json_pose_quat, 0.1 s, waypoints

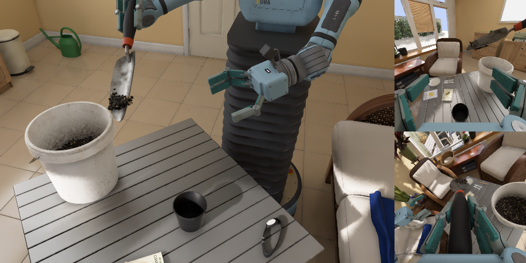R 493 -330 521, 75 26 -61, -3 -91 -42, 30. L 610 -77 415, 56 -79 -25, -82 -57 1, 120. Camera 1184 37 806, -74 -22 -63, -27 96 -1
{"right": {"position": [0.493, -0.330, 0.521], "rotation": [0.189, -0.892, 0.103, -0.397], "gripper": 0.030}, "left": {"position": [0.610, -0.077, 0.415], "rotation": [0.285, 0.702, -0.363, 0.543], "gripper": 0.120}}

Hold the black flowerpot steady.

{"right": {"position": [0.488, -0.284, 0.537], "rotation": [0.235, -0.877, 0.025, -0.418], "gripper": 0.001}, "left": {"rotation": [0.283, 0.700, -0.366, 0.544]}}
